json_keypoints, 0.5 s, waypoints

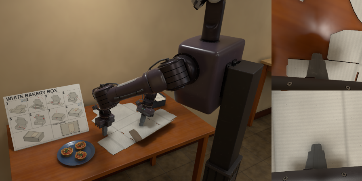R 447 -66 17, 3 35 -94, 100 -6 1, 0. L 539 166 24, 6 3 -100, -5 -100 -3, 0. Base. Camera -337 901 876, 59 -68 -44, -75 -66 2
{"right": {"points": [443.5, -108.0, 129.9, 437.2, -65.9, 17.2, 457.2, -67.0, 17.5]}, "left": {"points": [531.8, 163.0, 143.7, 538.2, 156.3, 23.7, 539.3, 176.2, 24.3]}, "base": [0.0, 0.0, 0.000]}

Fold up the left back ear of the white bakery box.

{"right": {"points": [441.2, -108.0, 119.5, 433.8, -66.3, 6.8, 453.8, -67.5, 6.8]}, "left": {"points": [540.1, 157.2, 136.6, 546.5, 150.6, 16.5, 547.9, 170.7, 17.2]}, "base": [0.0, 0.2, 0.000]}
